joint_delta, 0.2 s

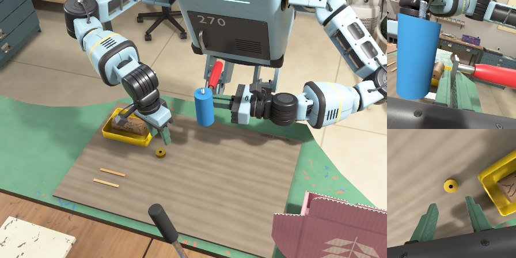R joints 118 21 -100 83 -79 79 84, 530 -66 85, -8 10 -99, -39 -92 -6, 46. L joints 61 51 -56 119 139 -28 102, 418 44 154, 10 -99 0, -99 -10 2, 5. Torso joints 432. Base. Camera 1274 377 991, -63 -29 -72, -35 93 -7

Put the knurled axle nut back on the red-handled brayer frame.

R507481477502458502494500 L499500501501501500499495 B500500500
